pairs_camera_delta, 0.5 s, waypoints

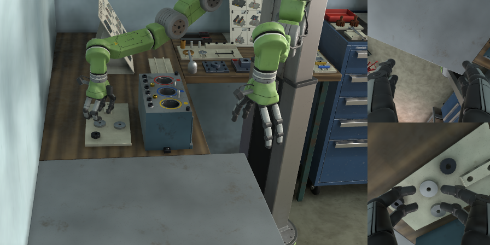R -305 -23 1910, -6 85 52, 42 -45 79, 42, tips 18 -29 131, 18 29 131, -18 29 131, -18 -29 131. L 196 16 1422, -6 86 51, -52 -46 72, 126, tips 18 74 147, 18 -74 147, -18 -74 147, -18 74 147. Base. Camera 1017, 6 -86 -51

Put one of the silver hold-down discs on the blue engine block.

R: position x=-3 y=+33 z=+20 rotation rx=-0.7 ry=+0.1 rz=+0.2 grip=+1 thumb thumb_x=+0 thumb_y=+0 thumb_z=+0 index index_x=+0 index_y=+1 index_z=+0 middle middle_x=+0 middle_y=+0 middle_z=+0 ring ring_x=+0 ring_y=-1 ring_z=+0 | L: position x=+0 y=+0 z=+0 | base forward=+0 left=+0 turn_left=+0.0
